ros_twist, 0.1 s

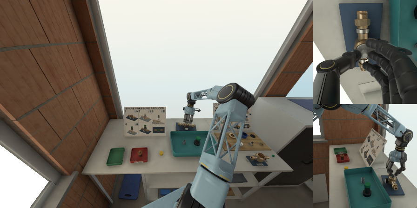R 676 -431 110, -7 5 -100, -81 58 8, 14, tips 0 -20 176, 30 10 177, 0 18 179, -30 6 177. Camera 23 171 858, 78 -30 -55, -36 -93 0

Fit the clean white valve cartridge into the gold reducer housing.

twist: {linear: {x: 0.000, y: 0.000, z: 0.000}, angular: {x: 0.00, y: 0.00, z: 0.00}}
gripper: {position: 0.024}
thumb: {thumb_x: 0.000, thumb_y: -0.032, thumb_z: -0.010}
index: {index_x: 0.000, index_y: 0.057, index_z: 0.000}
middle: {middle_x: 0.000, middle_y: 0.031, middle_z: -0.010}
ring: {ring_x: 0.000, ring_y: 0.057, ring_z: 0.000}
